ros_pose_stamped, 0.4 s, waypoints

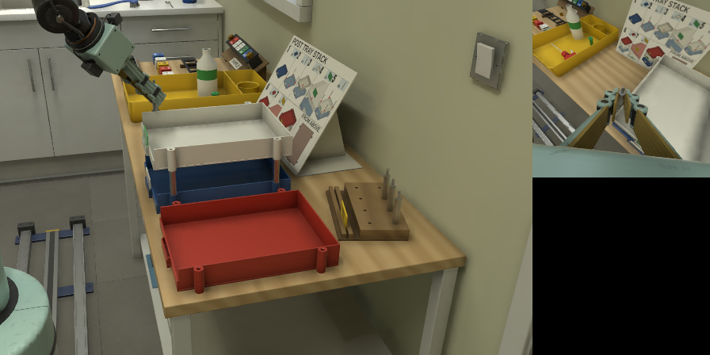R 632 -377 201, 39 -57 -72, -83 -56 0, 12. Base. Camera -781 -263 668, 86 -25 -44, -27 -96 2
pose: {position: {x: 0.6320, y: -0.3767, z: 0.2011}, orientation: {x: 0.819, y: -0.436, z: 0.329, w: 0.175}}
gripper: {position: 0.0122}
base: {forward: 0.0000, left: 0.0000, turn_left: 0.000}

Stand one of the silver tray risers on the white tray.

pose: {position: {x: 0.6320, y: -0.3768, z: 0.2004}, orientation: {x: 0.820, y: -0.437, z: 0.328, w: 0.173}}
gripper: {position: 0.0295}
